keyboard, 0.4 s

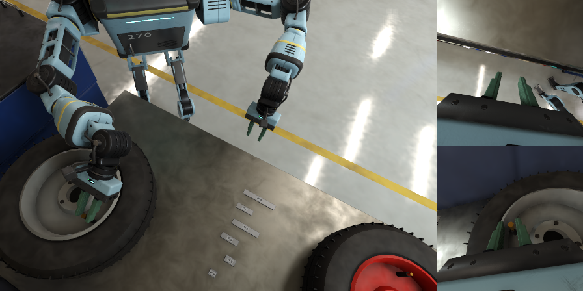R -304 669 146, -38 62 -69, -88 0 48, 25. L 192 778 475, -12 97 -23, -88 1 48, 36. Camera 974, 6 88 48, 100 -7 0

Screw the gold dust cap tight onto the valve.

R> a2 r1 w1 q27
